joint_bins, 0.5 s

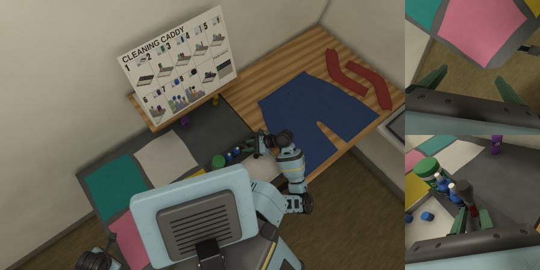R joints -9 21 77 126 100 -92 -53, 228 -509 78, 68 37 -64, 48 -88 1, 27. L joints 124 48 -73 120 99 -104 -16, 435 201 184, 0 0 -100, -100 0 0, 110. Torso joints 316. Base. Camera 188 -29 1210, 21 -35 -92, -86 -52 0

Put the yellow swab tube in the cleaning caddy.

121 131 146 119 142 118 123 62 128 128 128 128 128 128 128 255 128 128 128 128
